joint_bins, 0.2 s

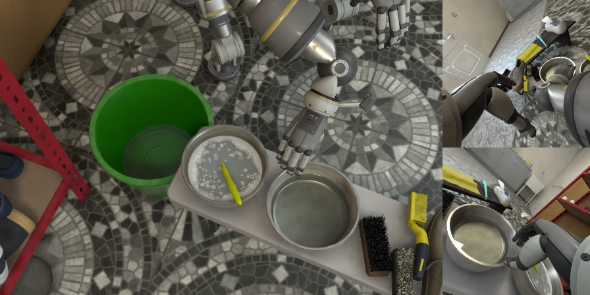R joints 54 11 -37 73 -44 -73 107, 649 -202 104, 18 -20 -96, 57 -78 27, 33, tips 13 17 105, 18 62 105, 4 63 106, -10 63 102, -23 65 91. L joints 43 -2 -49 124 -33 -92 38, 542 -51 335, 0 0 -100, -100 0 0, 81, tips 13 10 103, 18 -89 104, 3 -89 105, -11 -90 102, -24 -88 86. Torso joints 21. Camera 971 -497 1052, -40 16 -90, 40 92 -1

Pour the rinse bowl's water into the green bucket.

131 126 116 121 116 137 124 106 128 128 128 128 128 128 128 128 128 128 128 128 128 128 128 128 128 128 128 128 128 128 255 128 128 128 128 128 128 128 128 128 128 128 128 128 128 128 128
